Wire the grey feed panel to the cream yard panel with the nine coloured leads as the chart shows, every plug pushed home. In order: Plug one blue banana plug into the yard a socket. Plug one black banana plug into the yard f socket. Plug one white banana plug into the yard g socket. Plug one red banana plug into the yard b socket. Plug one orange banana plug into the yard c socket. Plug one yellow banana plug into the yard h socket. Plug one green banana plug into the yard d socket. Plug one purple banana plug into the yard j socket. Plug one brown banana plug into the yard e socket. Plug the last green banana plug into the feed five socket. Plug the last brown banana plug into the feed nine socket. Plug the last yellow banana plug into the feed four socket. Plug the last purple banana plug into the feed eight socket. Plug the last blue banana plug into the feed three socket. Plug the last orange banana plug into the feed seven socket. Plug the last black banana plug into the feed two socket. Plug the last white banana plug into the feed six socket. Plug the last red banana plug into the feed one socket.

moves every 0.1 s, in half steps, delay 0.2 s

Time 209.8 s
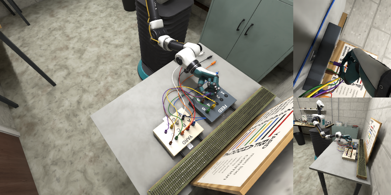C561 R565653331499528404599489496000t517538606i519554608m507545563r490543555l478542551e511662448

hold
Rt502507496i502493496
Rt502509495i502492495
Rt502510495i502491495
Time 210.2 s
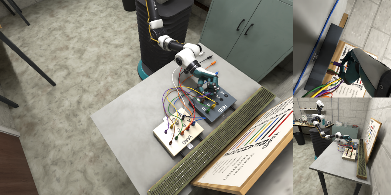C561 R565653331499526404599489496000t517538606i519554608m507545563r490543555l478542551e511662448

R500504504t502512494i501489493
R498510504t502512493i500488492
R497520503t501512493
R497522503
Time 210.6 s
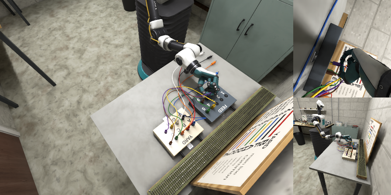C561 R565653331499526403599489496000t517539606i521554608m507545563r490543555l478542551e511662448

R498524504
R499524502
R499528502
R499528502
